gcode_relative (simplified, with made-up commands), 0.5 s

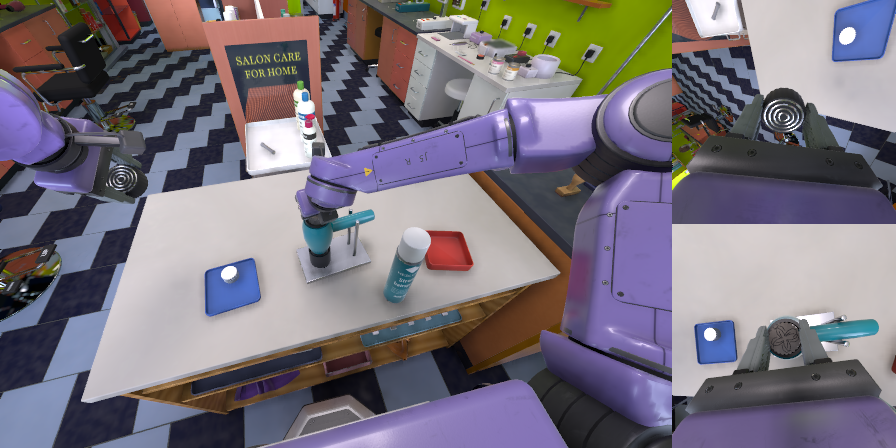R 528 -54 221, 53 10 -84, 19 -98 0, 42. L 536 274 361, 53 3 -85, -83 22 -51, 56. Base. Head -12 50. Camera 126 -16 650, 63 -13 -77, -21 -98 0

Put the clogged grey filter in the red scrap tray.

T1 G91 G1 X-1.6 Y8.1 Z5.2 A-14.2 B-2.6 C0.3 S35.8
T2 G91 G1 X0.0 Y0.0 Z0.0 A0.0 B0.0 C0.0 S45.7
